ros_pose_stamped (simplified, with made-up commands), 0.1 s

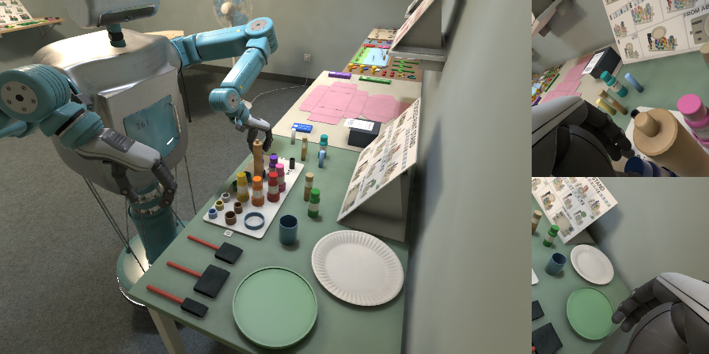R 486 -333 1074, 0 0 -100, 92 38 0, 41, tips 15 19 124, 21 75 126, 4 75 125. L 445 156 887, 0 1 -100, -48 -88 -1, 26, tips 15 -26 125, 22 -67 125, 4 -67 126. Base. Camera 854 -592 1419, -37 71 -61, 89 45 -1
right_pose: {position: {x: 0.4855, y: -0.3332, z: 1.0744}, orientation: {x: 0.555, y: 0.832, z: -0.002, w: 0.000}}
right_gripper: {position: 0.0407}
right_thumb: {thumb_x: 0.0150, thumb_y: 0.0189, thumb_z: 0.1244}
right_index: {index_x: 0.0211, index_y: 0.0747, index_z: 0.1258}
right_middle: {middle_x: 0.0045, middle_y: 0.0745, middle_z: 0.1253}
left_pose: {position: {x: 0.4449, y: 0.1565, z: 0.8865}, orientation: {x: -0.969, y: 0.248, z: 0.002, w: 0.004}}
left_gripper: {position: 0.0258}
left_thumb: {thumb_x: 0.0148, thumb_y: -0.0261, thumb_z: 0.1247}
left_index: {index_x: 0.0216, index_y: -0.0669, index_z: 0.1253}
left_middle: {middle_x: 0.0037, middle_y: -0.0668, middle_z: 0.1256}
base: {forward: 0.0000, left: 0.0000, turn_left: 0.000}

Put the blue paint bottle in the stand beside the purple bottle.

right_pose: {position: {x: 0.4853, y: -0.3330, z: 1.0740}, orientation: {x: 0.555, y: 0.832, z: -0.002, w: 0.000}}
right_gripper: {position: 0.0409}
right_thumb: {thumb_x: 0.0151, thumb_y: 0.0190, thumb_z: 0.1244}
right_middle: {middle_x: 0.0045, middle_y: 0.0744, middle_z: 0.1252}
left_pose: {position: {x: 0.4650, y: 0.1869, z: 0.8996}, orientation: {x: -0.953, y: 0.304, z: 0.002, w: 0.004}}
left_gripper: {position: 0.0411}
left_thumb: {thumb_x: 0.0148, thumb_y: -0.0175, thumb_z: 0.1247}
left_index: {index_x: 0.0216, index_y: -0.0755, index_z: 0.1252}
left_middle: {middle_x: 0.0037, middle_y: -0.0753, middle_z: 0.1256}
base: {forward: 0.0003, left: 0.0000, turn_left: 0.000}
